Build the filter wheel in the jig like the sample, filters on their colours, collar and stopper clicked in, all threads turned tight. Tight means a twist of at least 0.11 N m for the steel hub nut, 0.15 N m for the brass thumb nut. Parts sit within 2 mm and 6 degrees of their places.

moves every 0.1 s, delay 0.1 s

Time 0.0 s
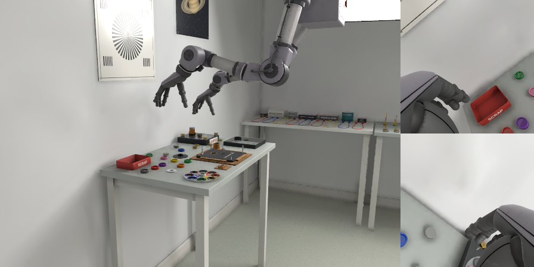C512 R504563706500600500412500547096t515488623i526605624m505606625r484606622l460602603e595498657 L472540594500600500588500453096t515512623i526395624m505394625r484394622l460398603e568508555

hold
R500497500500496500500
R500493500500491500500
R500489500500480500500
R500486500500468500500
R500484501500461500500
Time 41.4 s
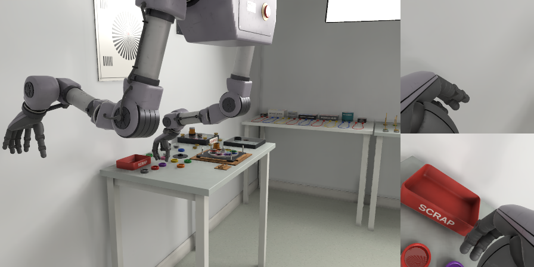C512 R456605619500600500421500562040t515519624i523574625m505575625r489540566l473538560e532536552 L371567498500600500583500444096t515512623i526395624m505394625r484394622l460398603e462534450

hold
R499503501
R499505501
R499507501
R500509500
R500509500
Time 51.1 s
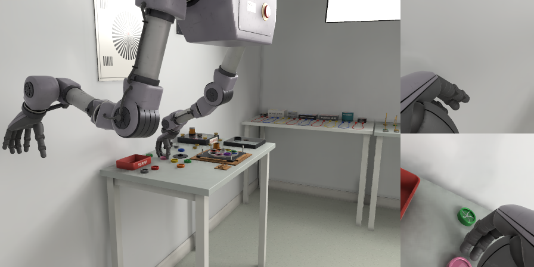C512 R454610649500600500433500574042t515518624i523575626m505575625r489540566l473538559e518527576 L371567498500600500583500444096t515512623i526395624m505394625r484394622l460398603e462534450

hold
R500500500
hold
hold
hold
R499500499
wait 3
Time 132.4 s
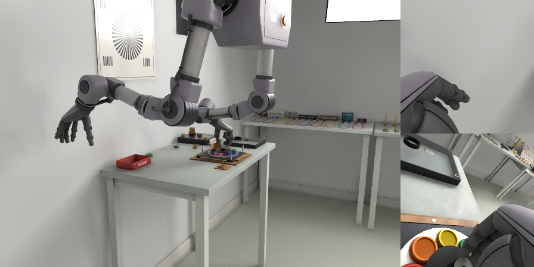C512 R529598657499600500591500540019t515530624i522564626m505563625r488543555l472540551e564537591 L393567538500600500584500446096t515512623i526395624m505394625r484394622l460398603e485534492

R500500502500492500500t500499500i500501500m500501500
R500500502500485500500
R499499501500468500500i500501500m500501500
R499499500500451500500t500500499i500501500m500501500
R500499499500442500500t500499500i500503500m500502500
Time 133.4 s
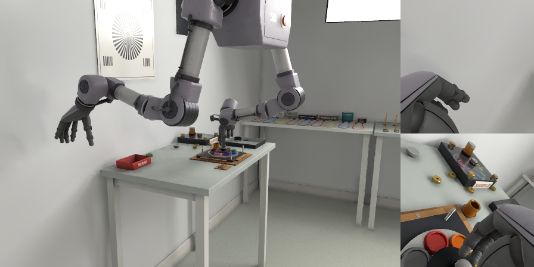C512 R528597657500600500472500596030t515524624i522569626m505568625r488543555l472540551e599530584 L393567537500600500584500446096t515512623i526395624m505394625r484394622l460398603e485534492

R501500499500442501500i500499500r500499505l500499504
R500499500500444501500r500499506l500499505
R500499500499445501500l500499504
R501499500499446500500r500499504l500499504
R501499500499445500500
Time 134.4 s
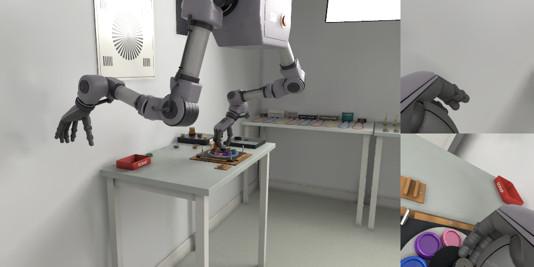C512 R529598657500600502421501438028t515525624i522569626m505568625r489540566l473538560e603519626 L393567538500600500584500446096t515512623i526395624m505394625r484394622l460398603e485534492

R500501500499440499500
R499501500500440498500
R499500499499453498500
R499499499499477498500
hold
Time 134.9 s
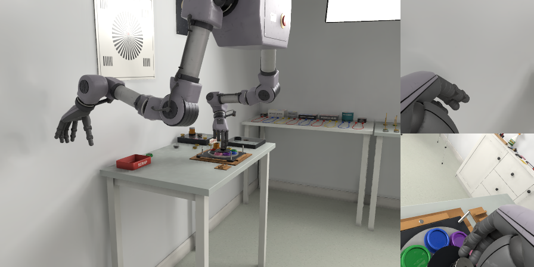C512 R529598657498600501512501401028t515525624i522569626m505568625r489540566l473538560e575528624 L393567537500600500584500446096t515512623i526395624m505394625r484394622l460398603e485534492

hold
hold
Rt500503500i500495499m500497500
Rt500505500i499494499m500496500
Rm500496500
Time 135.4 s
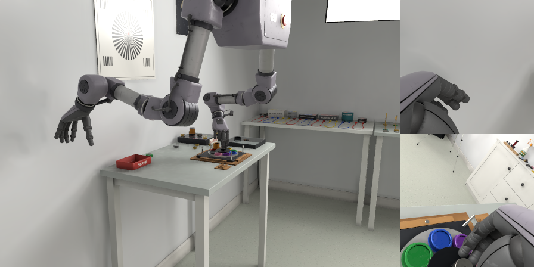C512 R529598657500600501517501401025t515526624i522566625m505566625r489540566l473538560e572529624 L393567538500600500584500446096t515512623i526395624m505394625r484394622l460398603e485534492

Rt500499500i500496500m500496500
Rt500501499i500501500m500501500
Rt501507499i500499500m500499500l500500499
Rt501512498i500498499m500498499r500500497l500500497
Rt501513497i500495498m500495498
R500501499500512500500t501511497r500500497l500500497
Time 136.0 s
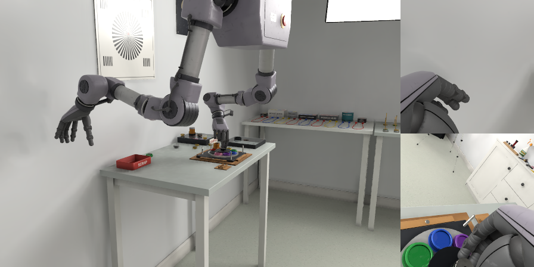C512 R529598658500600501517501401020t515529624i522564625m505564625r489540563l473538557e572529624 L393567538500600500584500446096t515512623i526395624m505394625r484394622l460398603e485534492

R500501499500533500500t501511497i500494499m500494498r500500497l500500498
R500500499500549501500l500500498
R500500498499555501500r500500497l500500498
R499500499499557501500r500501497l500501498
R499501499500557501500
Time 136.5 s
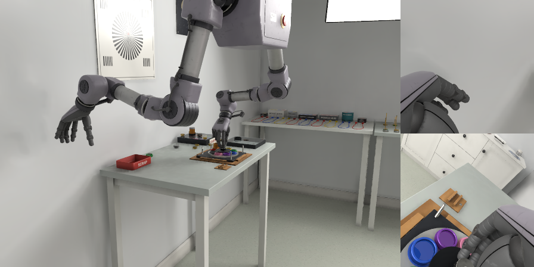C512 R529598657501600500440501420019t514529624i522563625m505564625r488541559l473538554e595522627 L393567538500600500584500446096t515512623i526395624m505394625r484394622l460398603e485534491

R499501499500557501500r500501498l500501498
R499501499500556502500
R499501500501556501500
R499500500501555501500t502512497r500501499l500501499
R499500500501553501500
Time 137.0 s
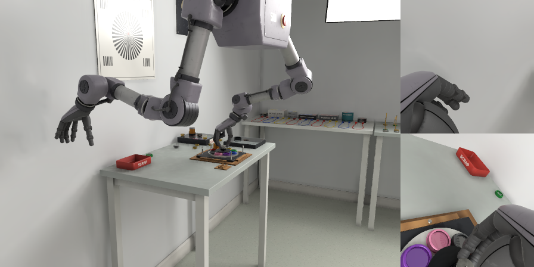C512 R529598657501600499400501508019t515529624i522563625m505564625r488542557l472539552e612519613 L393567537500600500584500446096t515512623i526395624m505394625r484394622l460398603e485534491

R499501500501553501500
R499501500501554500500
R499500500501555500500
R499501501501556499500
R499501501501556499500
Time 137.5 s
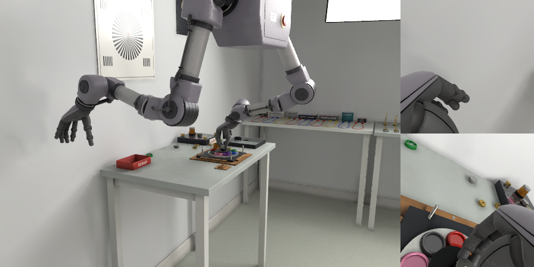C512 R529598657499600498443501582019t515529624i522563625m505564625r488543556l472540551e606527591 L393567538500600500584500446096t515512623i526395624m505394625r484394622l460398603e485534492

R499500501501556499500
R500500501501557499500
R500501501501556499500
R500501501500555499500
R500500501500557499500
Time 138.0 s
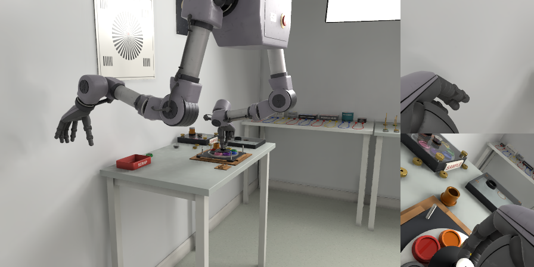C512 R529598658498600500540501592019t515529624i522563625m505564625r488543556l472540551e583535581 L393567537500600500584500446096t515512623i526395624m505394625r484394622l460398603e485534492

R501500501500556498500
R500500500499548498500
R500500500499526498500
hold
hold
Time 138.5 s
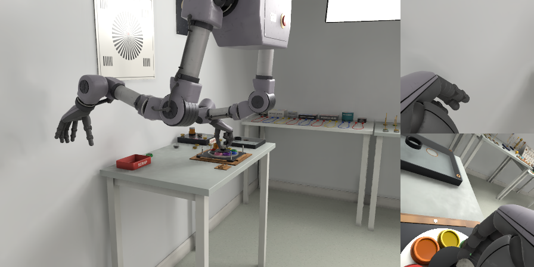C512 R529598658499600500592500540019t515529624i522563625m505564625r488543556l472540551e563537591 L393567538500600500584500446096t515512623i526395624m505394625r484394622l460398603e485534492

R500500500500500500500
Rt501507498i500497499m500497499
R500500500500498500500t500501500i500499500m500499500
R500500500500494500500t500499500i500501500m500501500
R500499500500490500500
R500499500500480500500t500499500i500501500m500501500
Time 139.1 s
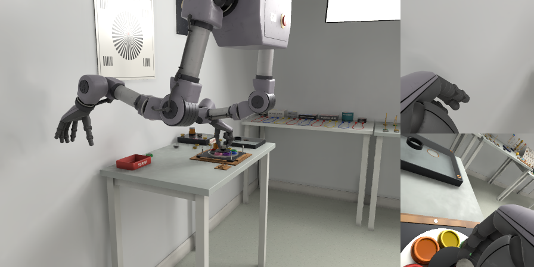C512 R529598658499600500590500544022t514528625i522564625m505564625r488543556l472540551e564537591 L393567538500600500584500446096t515512623i526395624m505394625r484394622l460398603e485534492

R500499500500463500500i500501500m500501500
R500499498500448500500t500497500i500503500m500503500
R500499498500441500500
R500499499501441501500t500499500
R500499500501441501500i500501500r500499502l500499502
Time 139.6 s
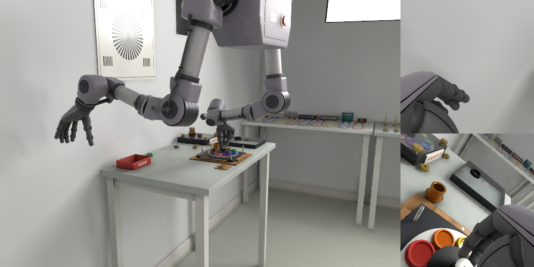C512 R529598657500600499539501592028t515525625i522567625m505568625r488543556l472540551e579535581 L393567537500600500584500446096t515512623i526395624m505394625r484394622l460398603e485534492

R501499499501441501500i500501500r500499505l500499504
R500499499500440501500i500501500r500498506l500499505
R500499500500441501500r500499506l500499505
R500499500500444501500r500499505l500499504
R501499500500445501500
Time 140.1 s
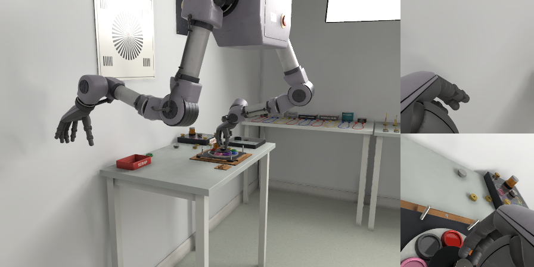C512 R529598657501600500437501578028t515525625i522568625m505568625r489540563l473538557e605527589 L393567538500600500584500446096t515512623i526395624m505394625r484394622l460398603e485534492

R501499500500446501500
R500499501499445501500l500500501
R499499500499446500500
R500499500499443500500
R500499500499442500500
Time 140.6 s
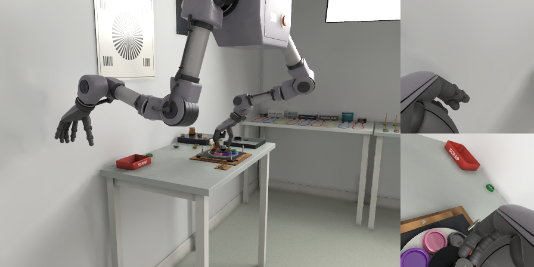C512 R529598657501600501400501490028t515525625i522568625m505568625r489540566l473538559e612517616 L393567538500600500584500446096t515512623i526395624m505394625r484394622l460398603e485534492

R500498501498441500500
R499499500498441500500
R499500500499440499500
R500501500499440499500
R500501500499442499500
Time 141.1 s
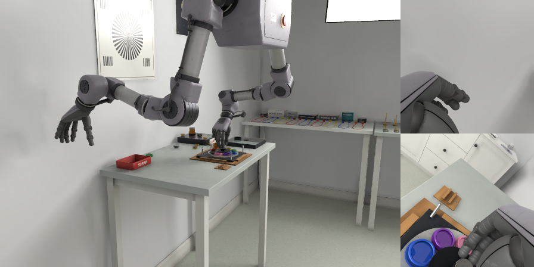C512 R529598657499600502471501404028t515525625i522568625m505568625r489540566l473538560e583526626 L393567538500600500584500446096t515512623i526395624m505394625r484394622l460398603e485534492

R499500500499460498500
hold
R500499500500496499500
R501500500
hold
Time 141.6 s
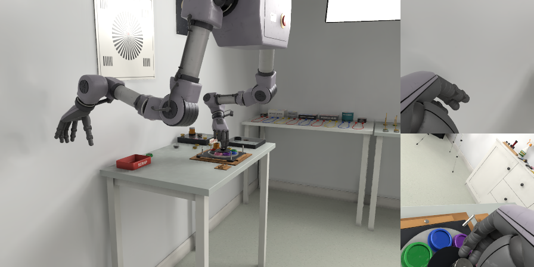C512 R529598657499600500517501402028t515525625i522568625m505568625r489540566l473538560e572529624 L393567538500600500584500446096t515512623i526395624m505394625r484394622l460398603e485534492

R500500500t500502500i500499500m500499500
Rt500506500i500495500m500495500
hold
Rt500501500i499495500m500495500
Rt501503499i500499499m500499499
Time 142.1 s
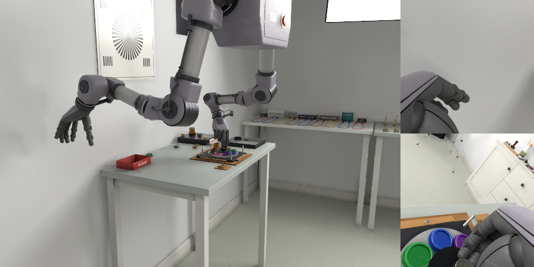C512 R529598657499600500517500402022t515528625i522565626m505565626r489540566l473538560e572529624 L393567538500600500584500446096t515512623i526395624m505394625r484394622l460398603e485534492

Rt501508498i500497499m500498499r500500499l500500499
Rt501513497i500496499m500496498r500500497l500500497
Rt501513496i500494498m500495498
R500500499500501500500t501512497r500500497l500500498
R500500499500518500500m500494498r500500497l500500498
R500500499500540500500i500495499l500500498
